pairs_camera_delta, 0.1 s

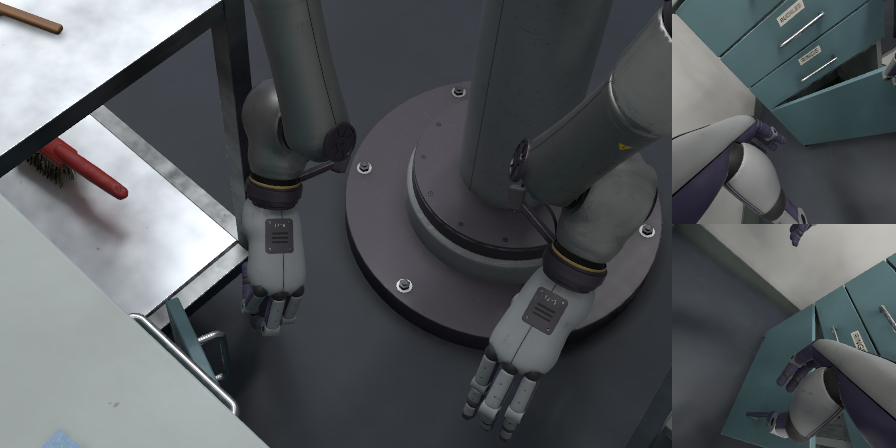R -90 93 1383, -32 52 79, 21 85 -47, 37, tips 17 24 137, 25 77 138, 6 78 138, -11 30 88. L 190 162 1233, 0 55 83, 56 -69 46, 106, tips 17 12 136, 28 -115 137, 6 -116 138, -18 -116 134. Camera 1620, 0 -55 -83

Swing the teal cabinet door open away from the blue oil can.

R: position x=-14 y=+10 z=+5 rotation rx=+1.0 ry=-6.7 rz=-5.1 grip=+1 thumb thumb_x=+0 thumb_y=+0 thumb_z=+0 index index_x=+0 index_y=+1 index_z=+0 middle middle_x=+0 middle_y=-1 middle_z=+0 ring ring_x=+0 ring_y=+0 ring_z=+1 | L: position x=+0 y=+0 z=+0
